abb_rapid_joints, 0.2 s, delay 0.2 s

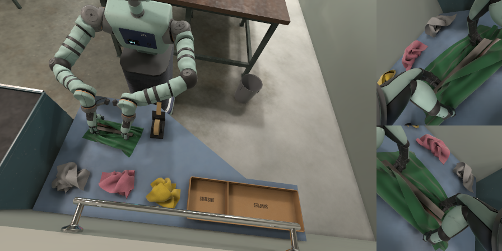R joints 74 41 -44 93 83 -110 95, 615 -116 21, -22 7 -97, 97 -7 -22, 65, tips 13 4 105, 18 87 105, 3 77 105. L joints 102 40 -83 84 92 -78 92, 623 32 22, -22 -4 -97, -97 6 22, 58, tips 13 -3 105, 17 -74 105, 3 -74 105. Torso joints 119. Base. Camera 961 297 875, -44 5 -90, -12 99 11
T_ROB_R: MoveAbsJ [73.7,41.2,-43.9,93.0,83.1,-109.8,95.3], vmax, fine, tool0;
T_ROB_R: g_MoveTo 64.9;
T_ROB_R: Set_thumb [12.9,4.3,104.7];
T_ROB_R: Set_index [17.6,86.6,105.1];
T_ROB_R: Set_middle [3.5,77.1,104.9];
T_ROB_L: MoveAbsJ [101.8,40.1,-83.2,83.8,91.7,-78.2,91.6], vmax, fine, tool0;
T_ROB_L: g_MoveTo 58.4;
T_ROB_L: Set_thumb [12.6,-3.3,104.7];
T_ROB_L: Set_index [17.4,-74.4,105.5];
T_ROB_L: Set_middle [3.2,-74.2,105.2];
Set_torso [118.9];
Set_base [0.0,0.0,0.0];

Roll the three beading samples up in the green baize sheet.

T_ROB_R: MoveAbsJ [73.8,41.2,-44.1,92.8,84.2,-110.5,96.1], vmax, fine, tool0;
T_ROB_R: g_MoveTo 54.5;
T_ROB_R: Set_thumb [12.9,6.3,104.7];
T_ROB_R: Set_index [18.0,72.8,105.1];
T_ROB_R: Set_middle [3.5,73.0,104.9];
T_ROB_L: MoveAbsJ [101.9,40.1,-83.2,83.9,92.1,-78.5,91.6], vmax, fine, tool0;
T_ROB_L: g_MoveTo 54.1;
T_ROB_L: Set_thumb [12.6,-3.9,104.7];
T_ROB_L: Set_index [18.4,-73.1,105.4];
T_ROB_L: Set_middle [4.2,-72.6,105.2];
